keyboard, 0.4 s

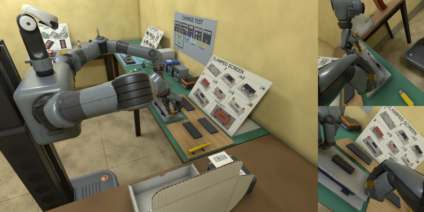R 75 543 783, 1 100 -2, 91 0 41, 19, tips 18 27 123, 25 62 125, 6 63 125, -14 43 56. L -4 542 968, 0 100 1, -23 -1 97, 19, tips 18 -29 123, 25 -64 125, 6 -65 124, -14 -42 56. Base. Camera 1398, 0 55 84, 100 0 0

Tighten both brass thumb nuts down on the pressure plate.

R> d1 r1 i1 e47 l2 x15 L> d1 k1 e47 x15
